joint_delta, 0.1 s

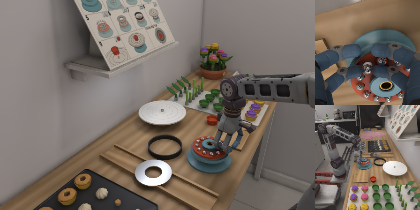R joints 26 -11 121 0 71 -103, 604 -142 62, 0 1 -100, 23 97 1, 13, tips 18 -16 130, 18 13 130, -18 15 130, -18 -16 131. Torso joints 146. Camera 412 624 652, 48 -74 -47, -84 -54 -2

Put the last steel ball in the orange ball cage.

R486500483500517514510t500497501i500507501m500505500r500496500
